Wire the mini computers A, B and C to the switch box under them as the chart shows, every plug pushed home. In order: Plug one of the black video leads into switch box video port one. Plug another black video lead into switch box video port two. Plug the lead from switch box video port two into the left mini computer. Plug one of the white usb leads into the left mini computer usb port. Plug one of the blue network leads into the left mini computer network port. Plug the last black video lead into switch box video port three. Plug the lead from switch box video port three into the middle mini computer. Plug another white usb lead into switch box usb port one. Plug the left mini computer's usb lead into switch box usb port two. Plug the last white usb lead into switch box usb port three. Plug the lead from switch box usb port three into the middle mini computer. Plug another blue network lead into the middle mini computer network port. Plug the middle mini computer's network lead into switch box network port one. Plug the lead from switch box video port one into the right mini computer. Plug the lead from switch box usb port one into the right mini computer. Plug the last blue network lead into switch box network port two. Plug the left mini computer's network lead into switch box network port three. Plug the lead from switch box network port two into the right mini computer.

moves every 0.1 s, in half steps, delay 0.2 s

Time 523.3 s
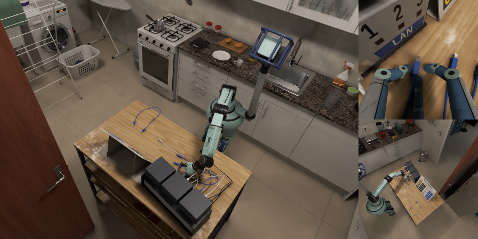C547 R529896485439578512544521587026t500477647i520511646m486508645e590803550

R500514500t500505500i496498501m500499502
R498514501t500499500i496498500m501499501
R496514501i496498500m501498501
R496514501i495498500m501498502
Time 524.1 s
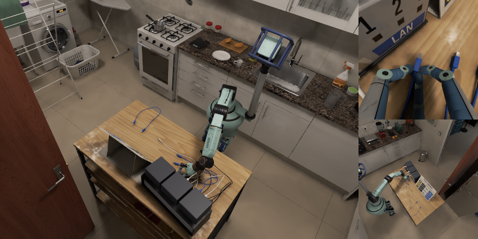C547 R529897485439578512544521587011t500479647i512507647m497504644e590804549

Ri494497500
Ri494497499
Rt500509497i489494493m505496497
Rt500518491i478488483m515490488
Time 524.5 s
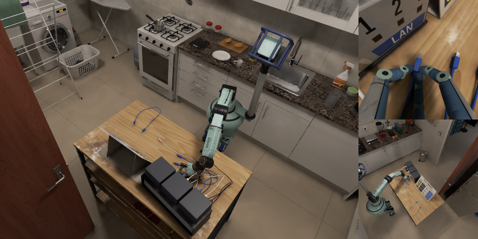C547 R529897485439578512544521587009t500479647i509505648m497504644e590804549

R497504500t500525486i470483473m524485478
R497496500t500525486i470483474m524485479
R498482501
R500460500t500522488i472484477m521486482
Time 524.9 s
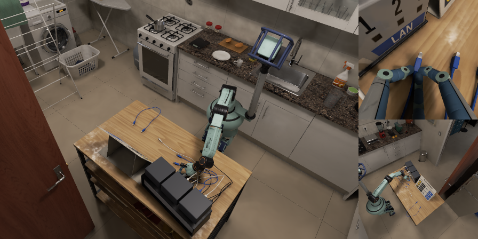C547 R529897485439578512544521587004t500482646i508504647m498503643e590804549

R500456500t500516492i478487483m516489488
hold
R500496500
hold
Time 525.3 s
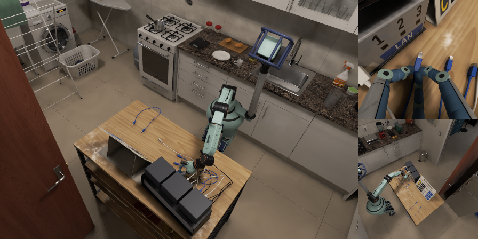C547 R529890485439578512544521587004t500482646i508504647m498503644e590800551

hold
R496516514
R490530525
R492528518
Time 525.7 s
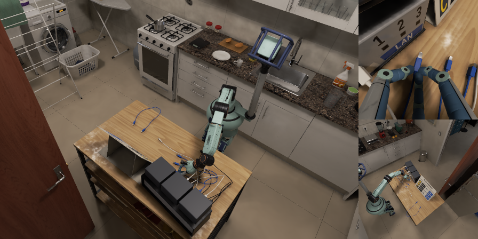C547 R529890485439578512544521587004t500482646i508504647m498503644e590800551

R497518505
R500512500
R500508500
hold
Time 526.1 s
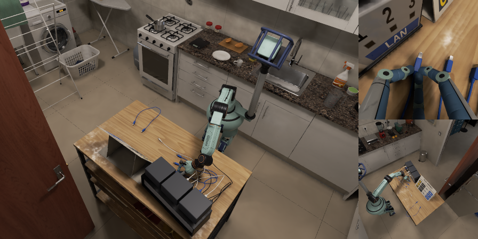C547 R527896489439578512544521587004t500482646i508504647m498503644e589800551

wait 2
Rt500515493i481489486m513491490
Rt500506497i494497493m500499497
Rt500495500i510506499m484508502
Rt500491501i515509500m479510503
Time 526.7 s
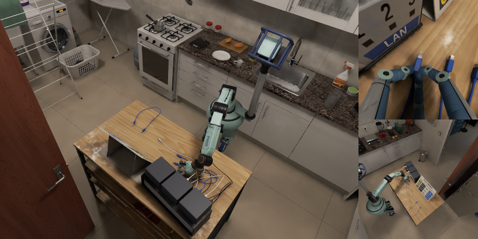C547 R527896489439578512544521587004t500482646i508504647m498503644e589801551

Rt500491501i515508501m481509504
Rt500495501i509505501m482509504
Rt500499500m482509504
Ri501500500m481509504
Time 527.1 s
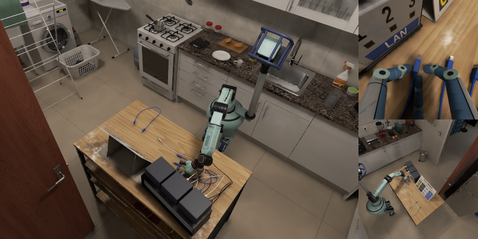C547 R527896489439578512544521587027t500474647i520512646m488508643e589800551

Rm480510504
Rm480510504
R503508500m479510504
R503506500m479510504
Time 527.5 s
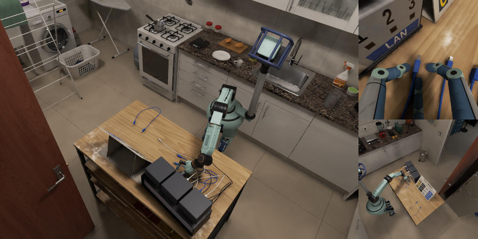C547 R527895489439578512544521587033t500473647i523514646m484510644e589800551

R501504502m478510504
R498500501m479510504
R497496503m480510504
R497492503m482509504
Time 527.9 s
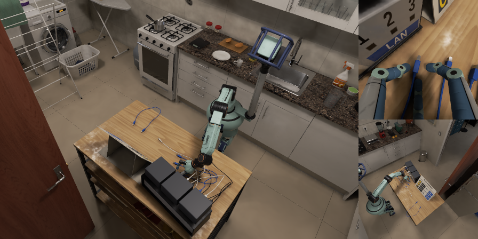C547 R527894489439578512544521587036t500473647i523513646m479512645e589799551

R497494503m485508504
Rm489506503
Rm493505502
Rm496504501
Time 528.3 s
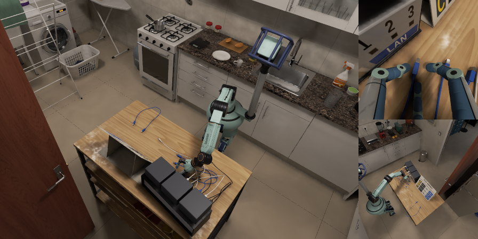C547 R526892489439578512544522587044t500473647i523513646m468516648e589798552

Rm498503501
R497508500502496499500t500504500i497498500m506498499
R490510498502490499500m508497498
R489514499503490500500m508496498
R493518501501494502500m506497499
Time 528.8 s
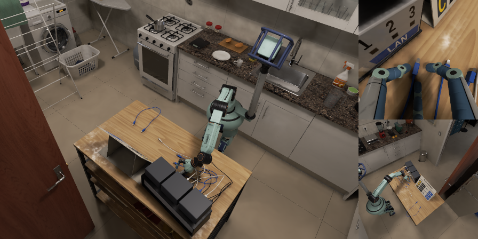C547 R525892489439578511542521588040t500475647i522513646m471516648e588798552

R497518500m502499500
Rt500504499i495497499m501499500
Rt500501500i499500500m498501502
R497506500500500500500t500499500m497501502
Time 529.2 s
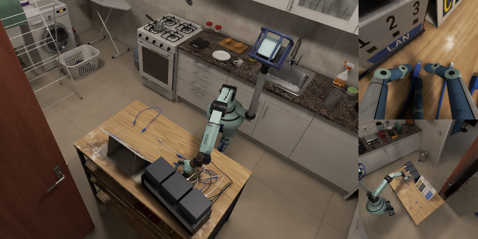C547 R524895489438578509538520590029t500477647i520511646m482511645e588799552

Ri502501501m496501503
Rm495502502
R497508500m494502503
R497512500m493502503
